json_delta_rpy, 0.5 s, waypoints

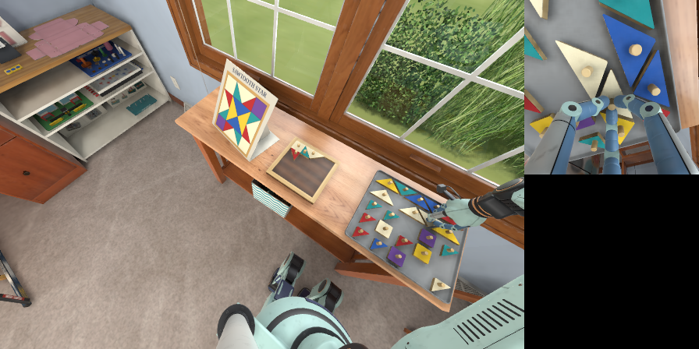R 528 -182 32, -1 -1 -100, 59 -81 0, 9, tips 0 -13 147, 11 6 147, -11 7 147. Base. Camera 32 248 689, 35 27 -90, 60 -80 0

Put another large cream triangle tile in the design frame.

{"arm": {"position": {"x": -0.6, "y": 5.0, "z": 37.6}, "grip": 0.00, "thumb": {"thumb_x": 0.0, "thumb_y": 8.1, "thumb_z": -4.2}, "index": {"index_x": -9.6, "index_y": -5.6, "index_z": -5.6}, "middle": {"middle_x": 9.6, "middle_y": -5.6, "middle_z": -5.6}}, "base": {"forward": 0.2, "left": 0.2, "turn_left": 0.0}}
